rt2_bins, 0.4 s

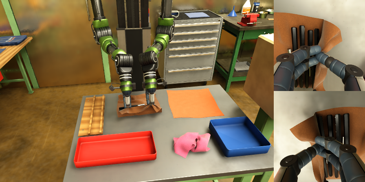R 546 -18 922, 0 0 -100, -99 -15 0, 0, tips 0 0 143, 12 1 146, -12 1 146. L 527 104 922, 0 0 -100, 99 15 0, 0, tips 0 2 141, 12 -6 144, -12 -7 145. Base. Camera 1395 76 1560, -84 -4 -54, -3 100 -4

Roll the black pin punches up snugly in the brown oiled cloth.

0 114 126 123 128 128 128 254 128 128 128 128 128 128 128 128 128 114 126 123 128 128 128 255 128 128 128 128 128 128 128 128 128 128 128 128
